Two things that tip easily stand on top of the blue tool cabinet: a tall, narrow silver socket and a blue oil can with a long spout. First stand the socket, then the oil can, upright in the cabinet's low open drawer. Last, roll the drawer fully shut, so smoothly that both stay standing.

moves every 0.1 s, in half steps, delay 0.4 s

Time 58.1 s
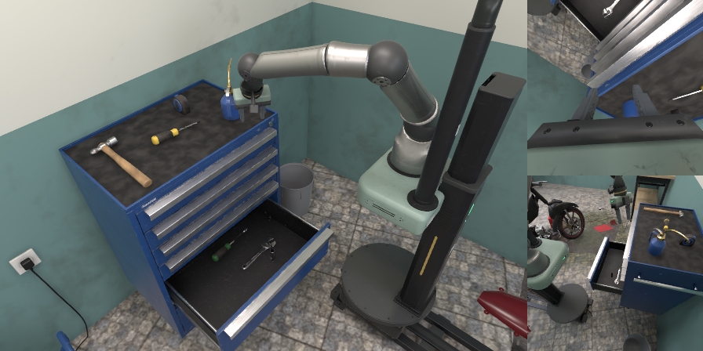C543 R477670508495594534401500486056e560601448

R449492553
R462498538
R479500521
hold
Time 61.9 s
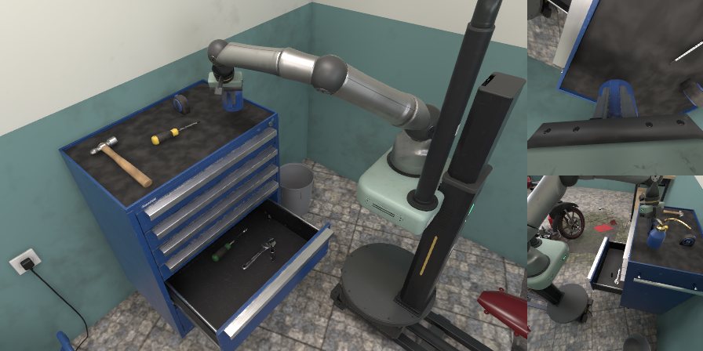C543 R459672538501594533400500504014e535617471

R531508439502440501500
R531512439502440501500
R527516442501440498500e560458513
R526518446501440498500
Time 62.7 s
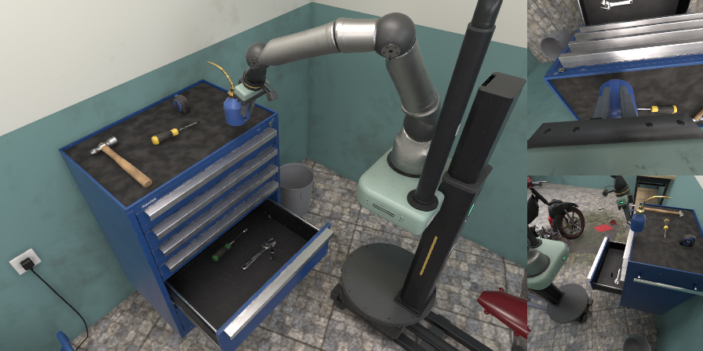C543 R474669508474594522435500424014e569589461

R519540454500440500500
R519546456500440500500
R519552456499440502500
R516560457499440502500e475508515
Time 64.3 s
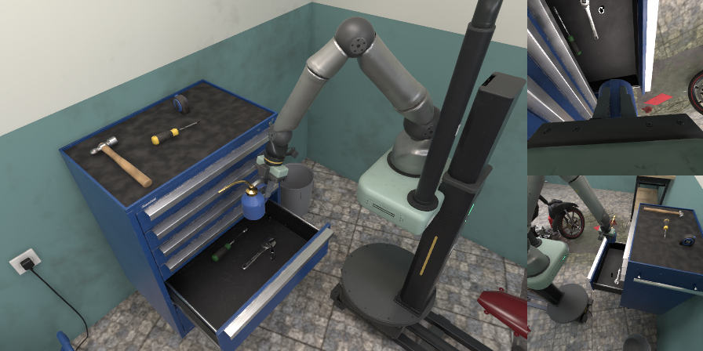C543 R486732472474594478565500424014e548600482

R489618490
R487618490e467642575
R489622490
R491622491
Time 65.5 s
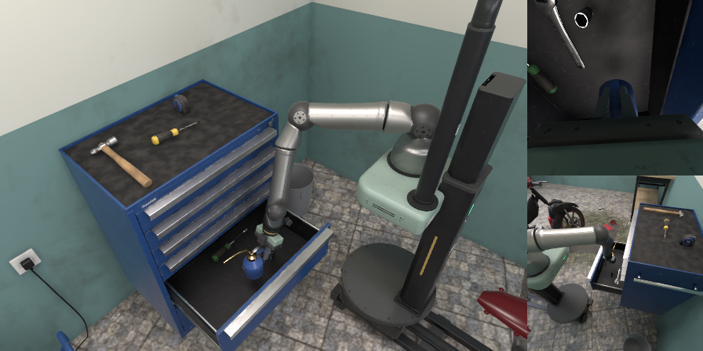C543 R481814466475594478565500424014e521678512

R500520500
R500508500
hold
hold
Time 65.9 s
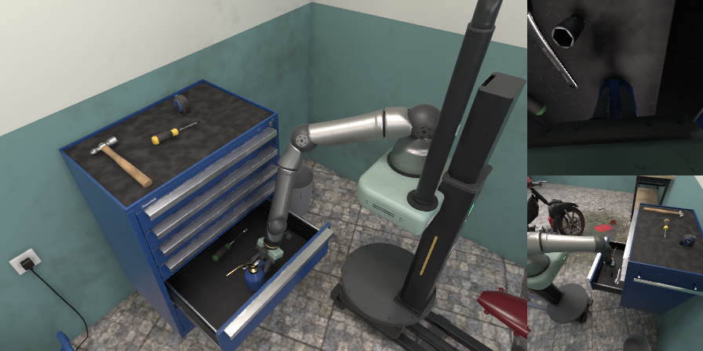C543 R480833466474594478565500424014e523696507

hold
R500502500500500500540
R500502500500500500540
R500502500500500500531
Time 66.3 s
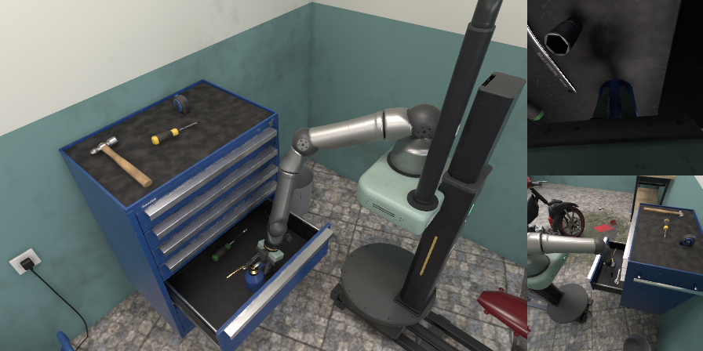C543 R481835466474594478565500424014e524699507

R500500500
R502488501
R508470506
R514448513
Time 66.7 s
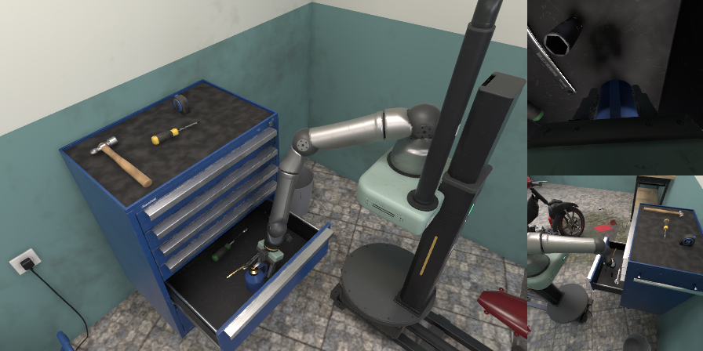C543 R481836466474594478565500424054e524699506

R519428516
R519410511500506500500e507428565
R517400506500514500500
R518398500500522500500
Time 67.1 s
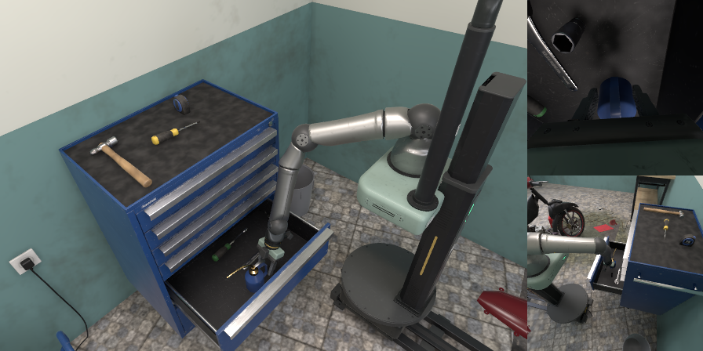C543 R482831467474594478565500424056e524696509

R521402492500530500500e515438547
R531416486498534499500
R544432477499536497500
R554452466500536500500
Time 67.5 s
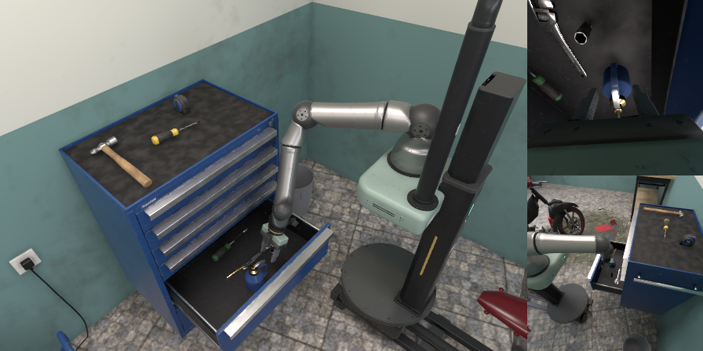C543 R486810469472594480559500419056e525681523

R559472459500536504500e509538513
R562488456498536508500
R564496453497534512500
R566498449498532514500e498576475
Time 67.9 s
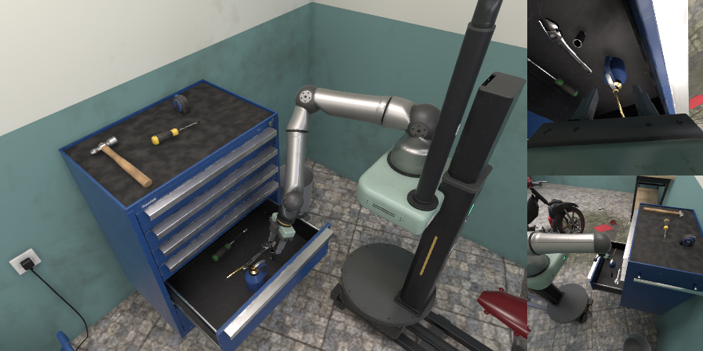C543 R494793465468594488536500407056e529671531

R571498447499532517500e497586459
R575504444500526520500e491582438
R577516444501518521500e475558402
R562536456502510519500e469532386
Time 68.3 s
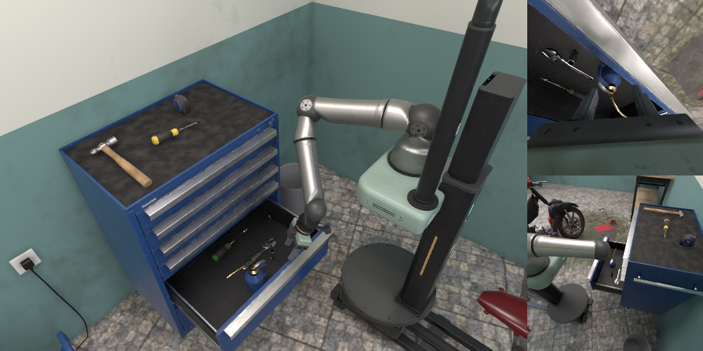C543 R508790455459591496510500400056e530681532

R534560474502504514500e478520397
R511566492500502509500e490518427
R500552500e495510458
R498530504e496500476
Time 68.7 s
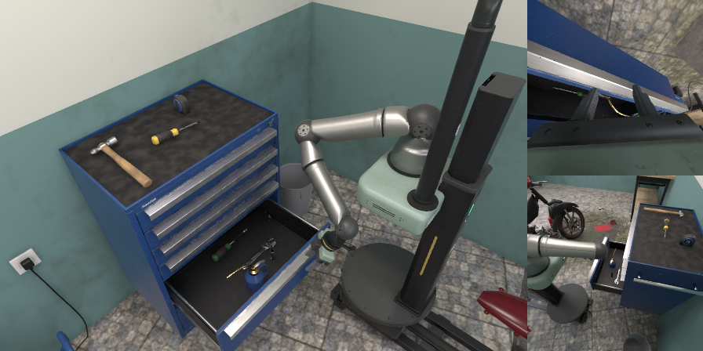C543 R524792443446584504492500400056e527698518

R498512504
hold
hold
hold
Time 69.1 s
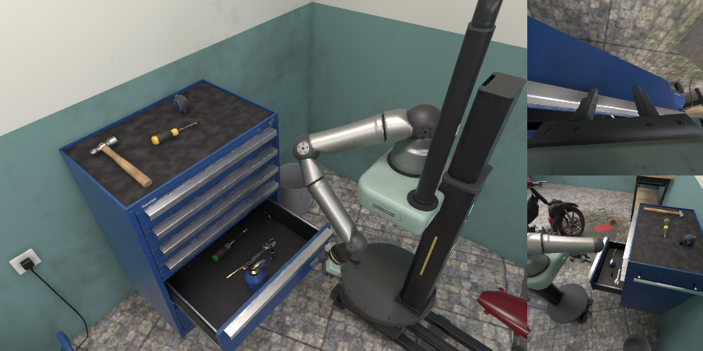C543 R527804442441581505491500400056e524702501

R492500507
R484500515
R483500518
R483500517
R481500517
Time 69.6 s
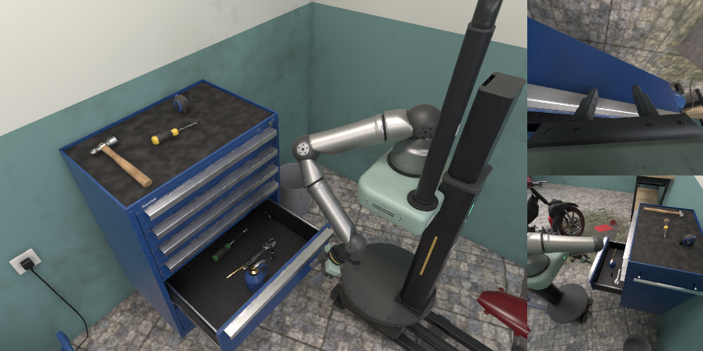C543 R527805442442581505491500400056e524701499

R471500524
R461500532
R454500540e501476536
R444500549e503474541
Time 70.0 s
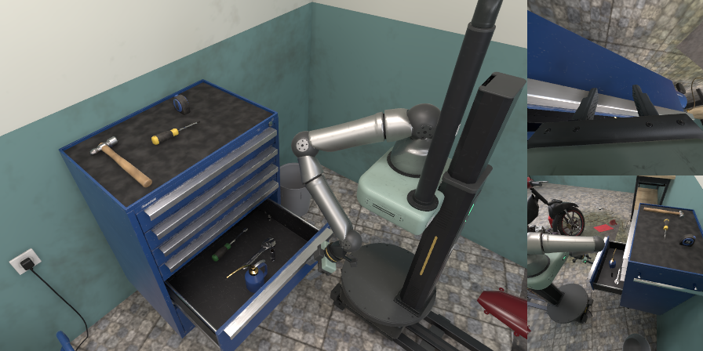C543 R524805445442581505491499400055e523699502

R436500556e503468541
R431500563e505466542
R430500564e505466540
R430498564e505466536
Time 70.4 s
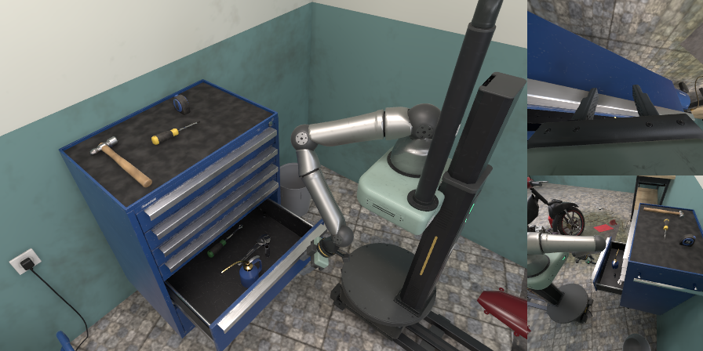C543 R517805451442582505491499400055e523694508

R430498564e507472532
R430498564e508476530
R430498564e506474525
R434496562e506480520
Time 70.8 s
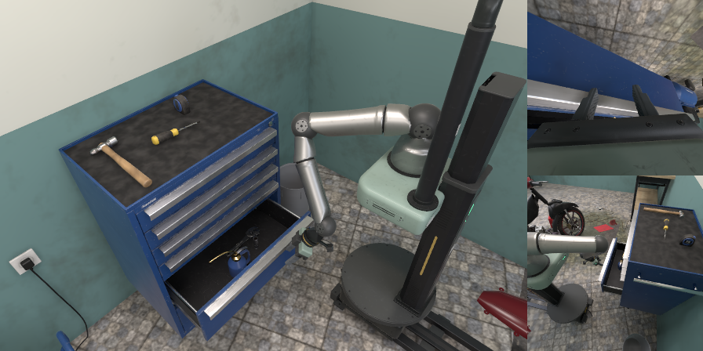C543 R503805464442582505491499400055e524687517

R438496557e507486519
R445496551
R450498545
R461498537
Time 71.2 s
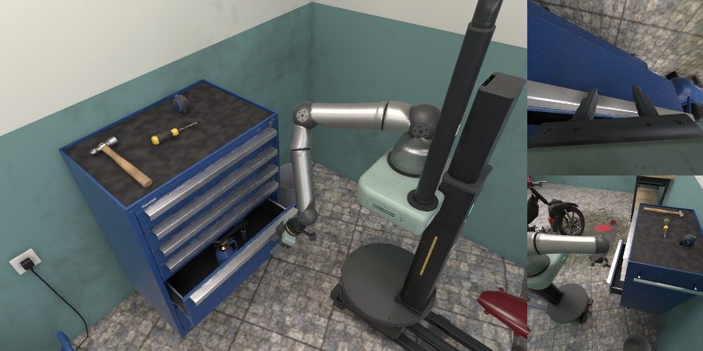C543 R489806477442582504491499400055e526682524

R469498529
R477498520
R483498517
R488498512
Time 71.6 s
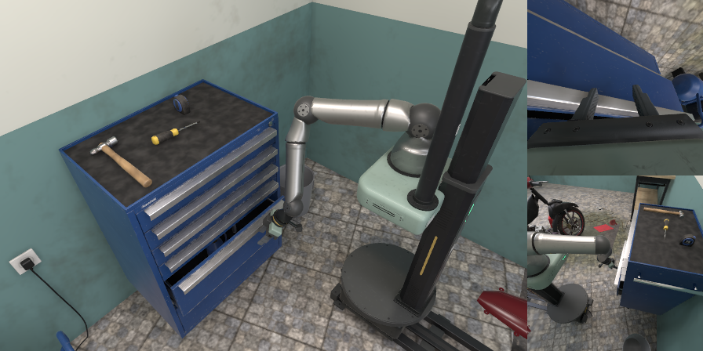C543 R477805488442582504491499400055e527679527

R489498510
R489498510
R491500509
R492500507
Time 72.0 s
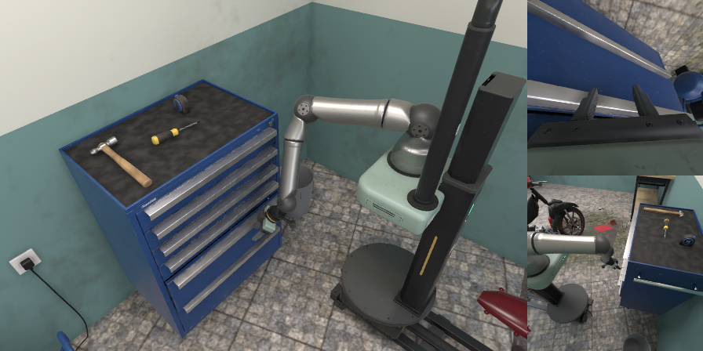C543 R472805493442581504491499400055e527678528

R492500507
R493500506
hold
hold
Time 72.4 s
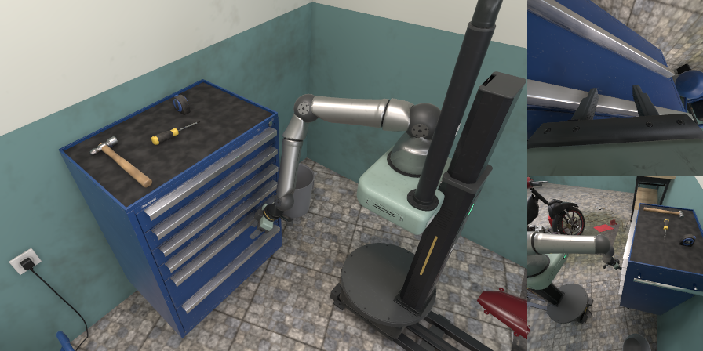C543 R469805495442581505491500400056e527678528

R505498494502498501540
R520492481502498501540e501498503
R539484463500500500540
R551474453499500497525
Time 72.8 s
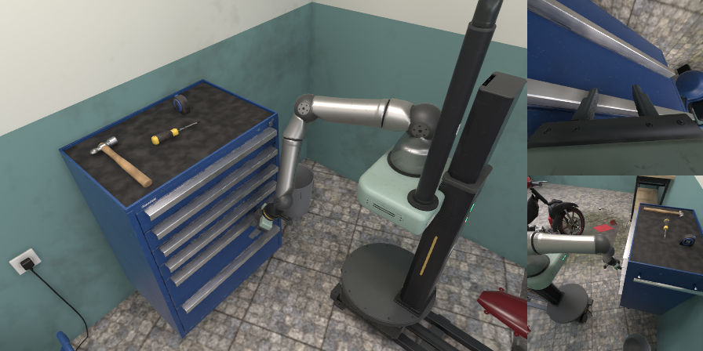C543 R469805496442581505491499400055e527677528

R555464449498500486500
R555456453498500475500
R548454459498500472500e486424458
R540458466498500477500e492430465
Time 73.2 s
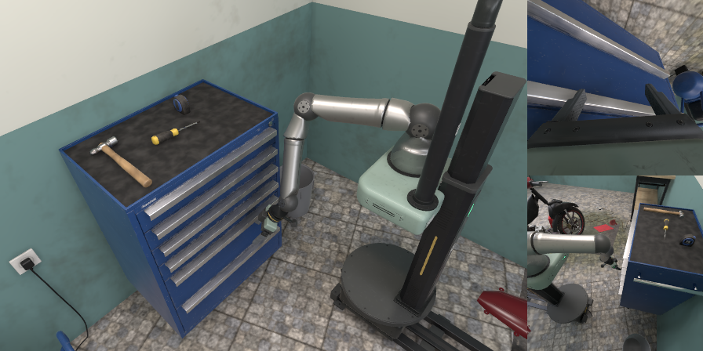C543 R475802490442581505491500400108e527676528

R529466476499500484500e496448471
R519476483499500488500
R511490492
hold
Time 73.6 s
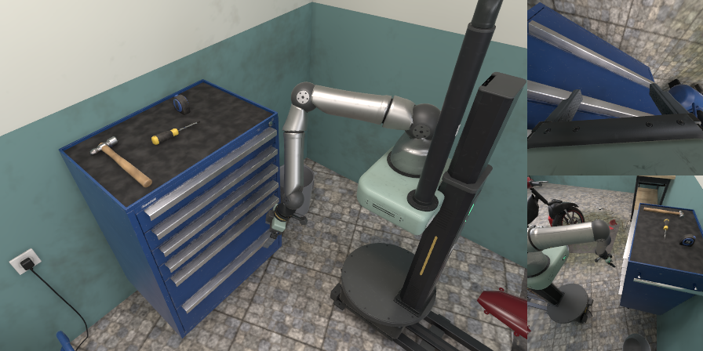C543 R486793481456590504491500400110e524662521

R500500500
hold
hold
hold
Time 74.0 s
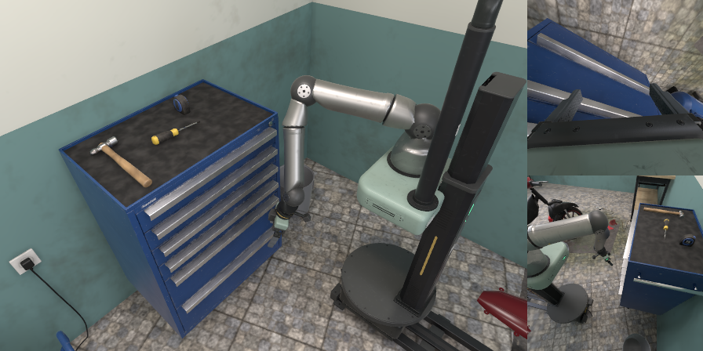C543 R490788477462593503491500400110e524654517

hold
hold
hold
hold
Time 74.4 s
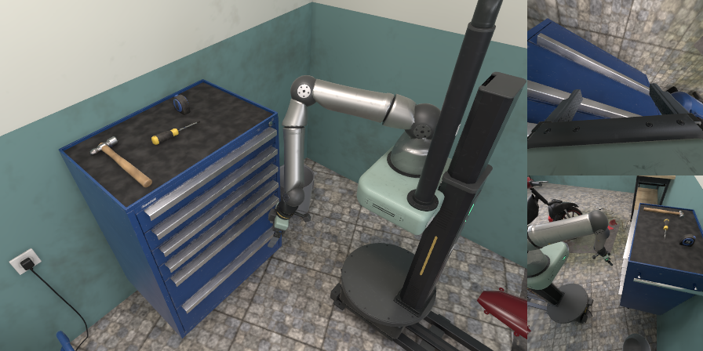C543 R490788477463593503491500400110e524654516

hold
hold
hold
hold
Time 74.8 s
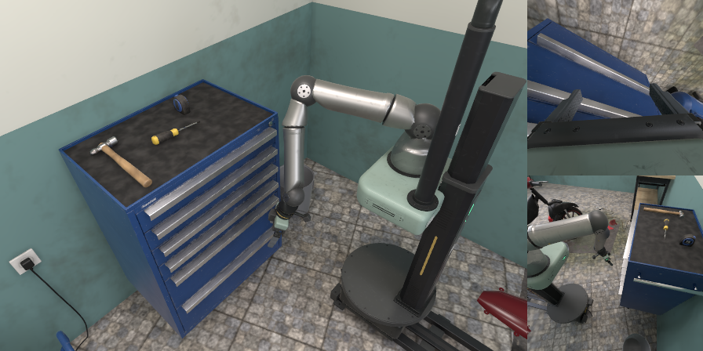C543 R490788477463593503491500400110e524654516

done
